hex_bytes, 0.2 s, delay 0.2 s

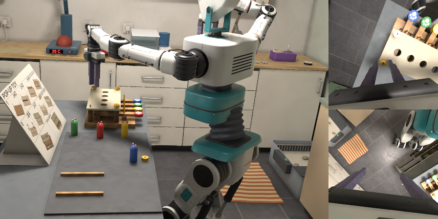R 253 382 2083, 0 100 0, -63 0 -78, 128. L -311 567 1845, 0 100 0, 62 0 -78, 41. Base. Camera 693, 2 35 94, 100 -7 0

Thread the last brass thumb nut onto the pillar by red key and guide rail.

8008008008008008000008038037F3800800800AE3800800800
